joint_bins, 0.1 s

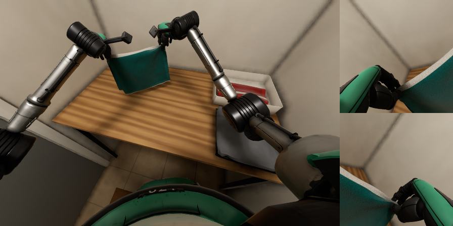R joints 60 10 -31 78 21 -60 14, 700 -65 279, 42 14 -90, 85 27 44, 0, tips 18 44 123, 21 61 127, 4 57 126, -12 49 122, -27 51 109. L joints 56 35 -42 104 8 -83 55, 624 177 277, 42 13 -90, -87 -24 -44, 0, tips 17 -46 122, 21 -61 127, 4 -56 125, -13 -50 121, -28 -52 109. Torso joints 280. Base. Head -7 49. Camera 102 -31 528, 59 -7 -80, -12 -99 -1

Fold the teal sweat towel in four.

125 128 128 127 128 132 127 0 128 128 128 128 128 128 128 128 128 128 128 128 128 128 128 125 129 126 127 124 132 131 0 128 128 128 128 128 128 128 128 128 128 128 128 128 128 128 128 128 128 128 128 128
